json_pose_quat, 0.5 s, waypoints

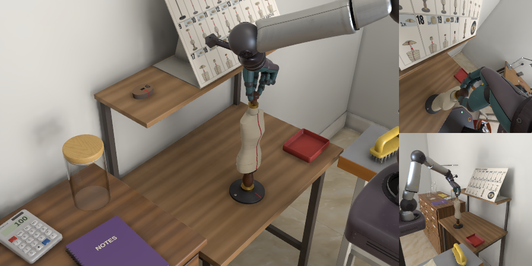R 507 41 357, 1 1 -100, 22 -97 -1, 19, tips 15 29 124, 24 61 125, 6 64 125, -10 43 56, -22 42 51. Base. Camera -146 976 1070, 54 -59 -60, -74 -67 0
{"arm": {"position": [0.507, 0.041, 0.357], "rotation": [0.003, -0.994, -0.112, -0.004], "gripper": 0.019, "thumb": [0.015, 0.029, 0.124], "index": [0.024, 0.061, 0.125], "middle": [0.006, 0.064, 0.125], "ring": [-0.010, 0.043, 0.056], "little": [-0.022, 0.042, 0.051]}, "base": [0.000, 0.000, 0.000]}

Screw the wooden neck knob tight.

{"arm": {"position": [0.506, 0.040, 0.357], "rotation": [0.000, -0.930, 0.368, -0.001], "gripper": 0.004, "thumb": [0.016, 0.052, 0.116], "index": [0.022, 0.051, 0.121], "middle": [0.005, 0.051, 0.120], "ring": [-0.010, 0.044, 0.055], "little": [-0.021, 0.041, 0.052]}}
